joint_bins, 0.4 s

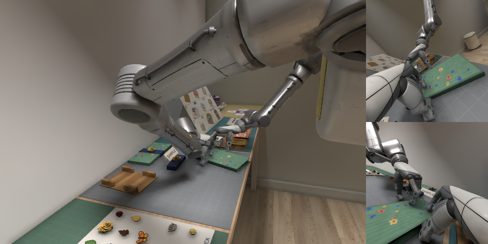R joints 34 78 -85 106 69 19 17, 532 -339 18, 15 50 -85, 84 39 38, 14, tips 16 30 123, 18 73 124, 7 47 80, -11 44 71. L joints 74 9 -110 75 31 0 48, 527 -252 14, 0 -26 -96, -5 96 -26, 17, tips 16 -29 120, 17 -77 123, 7 -47 80, -11 -44 71. Torso joints 785. Camera 97 542 426, 55 -79 -27, -83 -56 -4

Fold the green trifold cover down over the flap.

128 128 128 128 128 128 128 33 128 128 128 128 128 128 128 128 128 128 128 128 127 129 129 129 127 129 127 66 128 131 129 128 126 128 128 128 128 128 128 128 128
